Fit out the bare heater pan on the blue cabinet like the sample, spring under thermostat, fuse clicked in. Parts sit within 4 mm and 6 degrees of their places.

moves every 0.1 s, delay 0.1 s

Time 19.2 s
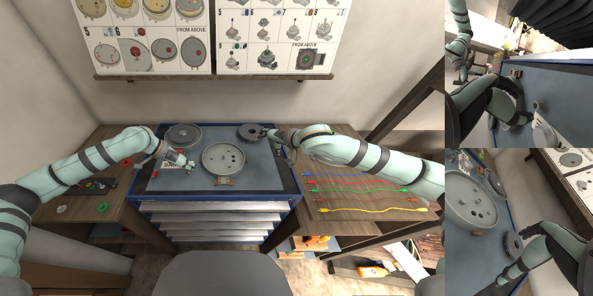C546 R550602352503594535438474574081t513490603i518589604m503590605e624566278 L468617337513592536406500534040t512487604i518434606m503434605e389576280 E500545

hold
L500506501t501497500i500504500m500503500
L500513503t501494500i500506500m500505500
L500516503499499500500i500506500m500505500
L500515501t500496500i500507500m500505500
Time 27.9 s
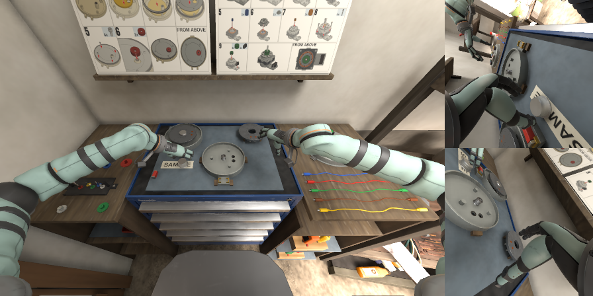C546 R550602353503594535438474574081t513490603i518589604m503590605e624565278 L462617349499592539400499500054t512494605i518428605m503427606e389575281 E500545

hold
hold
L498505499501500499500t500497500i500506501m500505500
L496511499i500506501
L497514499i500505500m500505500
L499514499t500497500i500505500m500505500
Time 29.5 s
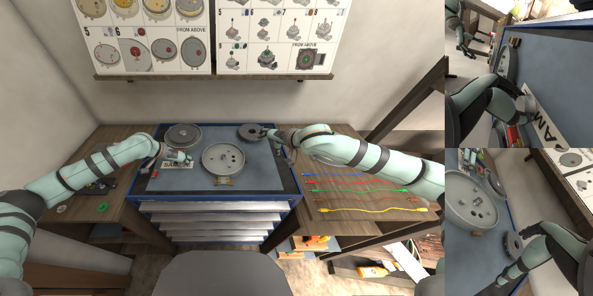C546 R550602353503594535438474574081t513490603i518589604m503590605e624565278 L461626350500592540400500500032t513487605i518443605m503441605e390580279 E500545

L501477499t501485497i500511497m500506498
L506470499t500488498i499509498
L513467500t500490499i499508498m500505499
L527476502500503500500
L541487503500505499500
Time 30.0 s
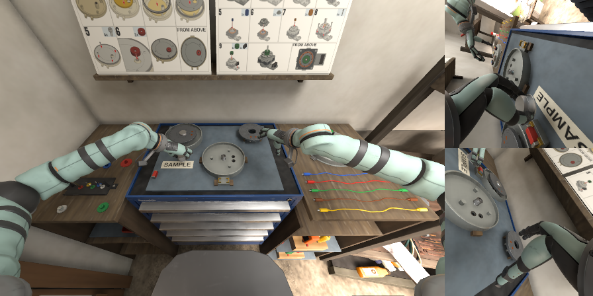C546 R550602353503594535438474574081t513490603i518589604m503590605e624565278 L464614350500592540400500500031t513486604i518444605m503442605e390574282 E500545

R501499499 L549493504500506499500
L551496504500506500500
L551497504501506500500t501487498
L548497503501506500500t501486498i499509498
L541498502500505500500t501484498i499510498m501505499
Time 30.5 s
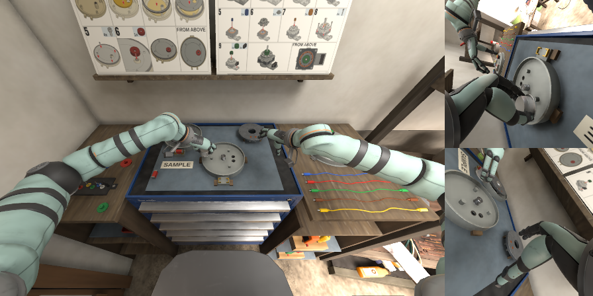C546 R550602352503594535438474574081t513490603i518589604m503590605e624565278 L492611353505592540401500512031t512487605i518444605m503442605e411575299 E500545

L533499501500504499500t501484497
L520503500i500510497
L509506499501501500500t500485497m500506498
L502504499
L500500499
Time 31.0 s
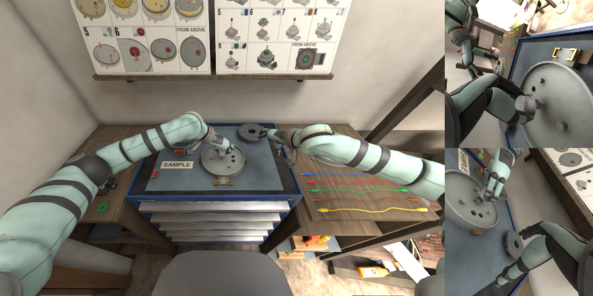C546 R550602352502594535438474574081t513490603i518589604m503590605e624565278 L505613354507592539401500517030t512486605i518444606m504442606e419576302 E500545

hold
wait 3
L498498499
hold
hold
hold
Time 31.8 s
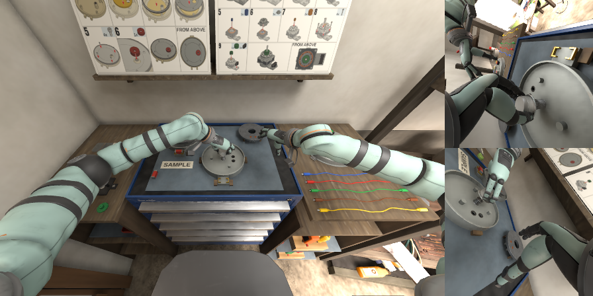C546 R550602352502594535438474574081t513490603i518589604m503590605e624565278 L505613354507592539401500517030t512486604i518445606m503442605e420576302 E500545

L499502497499500497500t502485497
L499507497499500495500
L499510498
L499512498500500499500
L499513498
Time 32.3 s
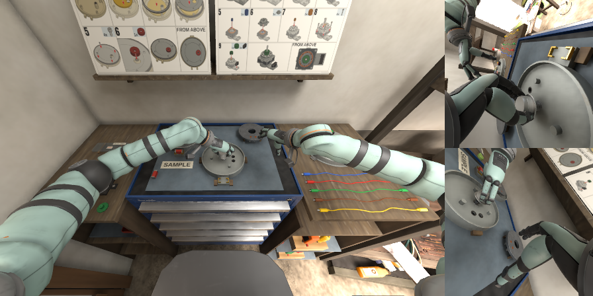C546 R550602352502594535438474574081t513490603i518589604m503590605e624565278 L505617353511592538402505517030t512486604i518445606m503442605e419580300 E500545

L499511499
L500505499
hold
hold
hold
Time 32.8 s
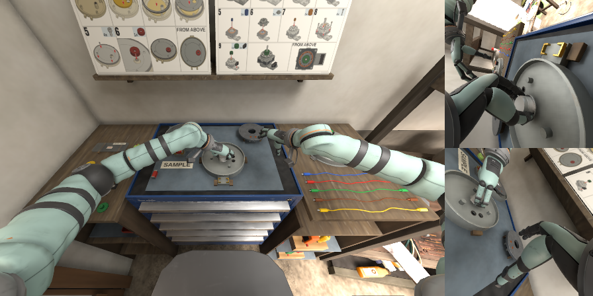C546 R550602352502594535438474574081t513490603i518589604m503590605e624565278 L505621353511592538402505517030t512486604i518445605m503442605e420582299 E500545

L499498499t501493499i499505499m500503499
L499497499t500501500i500501500m500501500
Li500499500m500499500
Lt500501500i500498500m500498500
Lt500501500i500498500m500497500
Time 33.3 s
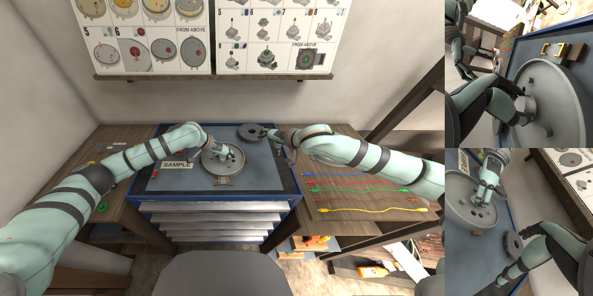C546 R550602352502594535438474574081t513490603i518589604m503590605e624565278 L505621353511592538402505517034t512488604i518443606m503441606e419582299 E500545

Lt500502500i500497500m500497500
Lt500507500i500488500m500490500
Li500487500
Lt501504500
Lt501499500
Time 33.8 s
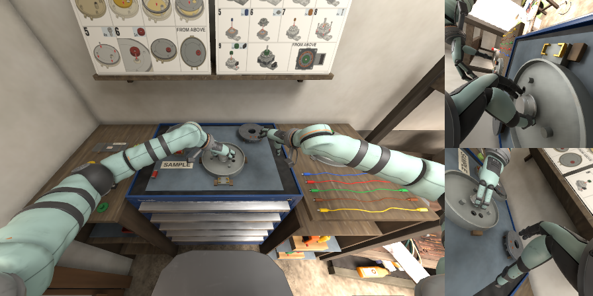C546 R550602352502594535438474574081t513490603i518589604m503590605e624565278 L505621353511592538402505517050t512494604i518431606m503431606e419582299 E500545

hold
Lt500498500
R498499502500501500500t500505501i500495501m500495500 L499494499
R497500508499503501500t500510501i500490501m500489500 L499485499
R495502516497506502500t500513503i500492502m500494500 L495477499500499499500i499500500
R493503524496511503500t500502500i500499500m500499500 L485471498500497499500
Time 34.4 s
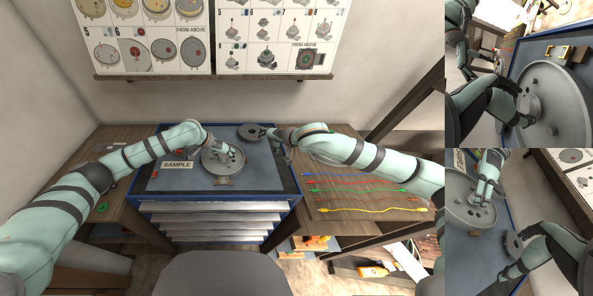C546 R549602355503594533441475576073t513497605i518581606m503582605e623566279 L505617353512592538402505517050t513492604i518429606m503430606e419581300 E500545

R491504531495514503500t500502500i500498500m500497500 L473473498499495499500
R490505535494514503500t500515501i500490501m500493500 L461480498499492498500
R489505536495514503500t500498499i500501499m500499500 L453485498499489498500
R489505537495515503500t500503500i500498500m500498500 L452487497499488498500
R491506535495515504500t501519498i500487500m500492500 L453487497500489498500
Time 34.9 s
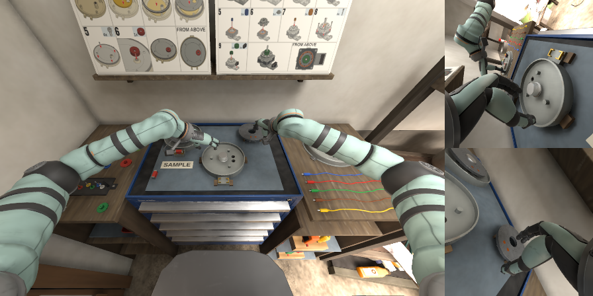C546 R545606373503598522464481591061t513504606i518577606m503579605e609571292 L486605353508592539400508502050t513492604i517429606m503430606e404574295 E500545

R493508530495515504500t500499500i500499500m500498500 L455487498500489498500
R495511522495515503500t500492499i500505499m500502500 L460488498499489498500
R497515514495514503500m500505500 L467490498499488498500
R500515507496513503500 L474492498499489498500
R501511502497510503500 L482494498500492499500
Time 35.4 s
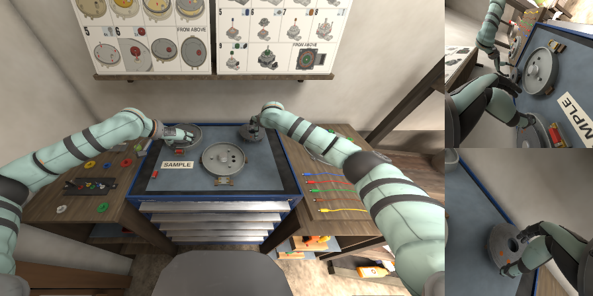C546 R542614386501600510491491599064t513502605i518578606m503578605e593573302 L464600352504592540403513480050t513492604i517429606m503430606e388568282 E500545

R501506500498507502500 L490496499500495499500
R501502499 L497498499
hold
hold
hold
hold
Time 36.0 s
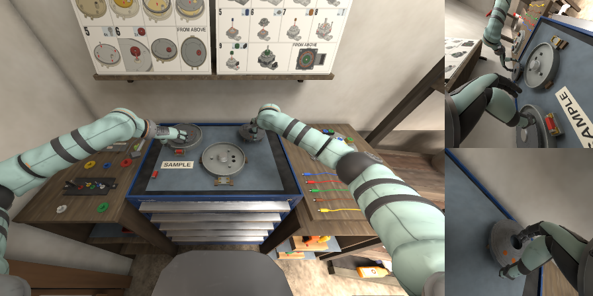C546 R542617387499600507500493600066t513500605i518579605m503578605e589574302 L460599352503592539405514474050t513492604i517429606m503430606e385567279 E500545

hold
R501498498 L502498498
R502498498
hold
R501499499
hold
Rt500502500i500498500m500498500
